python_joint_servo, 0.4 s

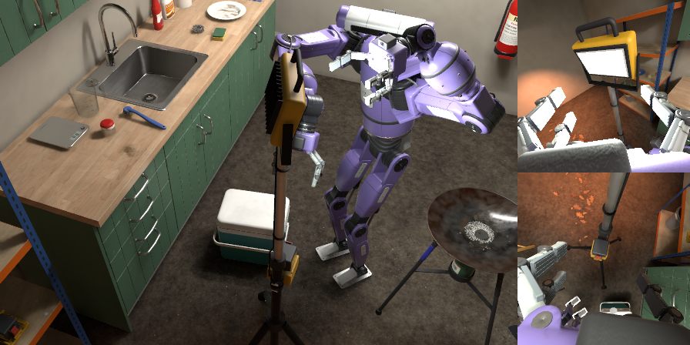R joints 118 15 -78 73 -95 63 -138, 553 328 1230, 37 38 -84, 71 -70 0, 128. L joints 85 115 -22 105 -99 66 -144, 485 445 1673, 97 16 -17, 16 -99 0, 128. Torso joints 533. Camera 1141 1340 2418, -29 -65 -70, -91 41 0
right.servo_j([2.059, 0.266, -1.362, 1.276, -1.661, 1.103, -2.407])
right.gripper.move(0.128)
left.servo_j([1.485, 2.003, -0.381, 1.827, -1.726, 1.150, -2.509])
left.gripper.move(0.128)
torso.move(0.533)

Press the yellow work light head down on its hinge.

right.servo_j([2.052, 0.267, -1.358, 1.281, -1.668, 1.107, -2.405])
left.servo_j([1.456, 2.002, -0.354, 1.821, -1.721, 1.151, -2.512])
